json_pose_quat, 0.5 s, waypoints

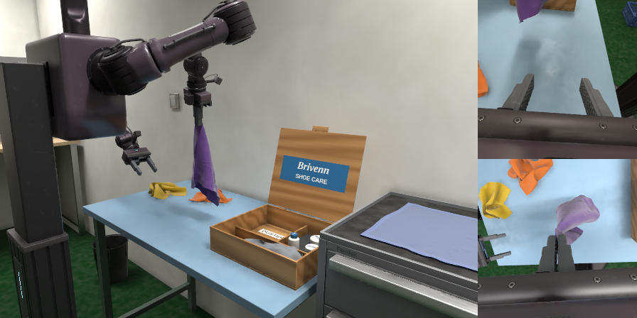R 438 -60 393, 19 21 -96, -8 -97 -23, 2. L 378 218 173, 0 -84 -55, -100 0 0, 63. Base. Camera -363 -1035 523, 71 68 -21, 69 -72 0
{"right": {"position": [0.438, -0.060, 0.393], "rotation": [0.113, -0.988, 0.050, -0.091], "gripper": 0.002}, "left": {"position": [0.378, 0.218, 0.173], "rotation": [0.336, 0.621, -0.624, 0.335], "gripper": 0.063}, "base": [0.000, 0.000, 0.000]}

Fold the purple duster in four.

{"right": {"position": [0.415, -0.051, 0.413], "rotation": [0.114, -0.980, -0.128, -0.103], "gripper": 0.000}, "left": {"position": [0.397, 0.209, 0.187], "rotation": [0.342, 0.618, -0.621, 0.341]}}
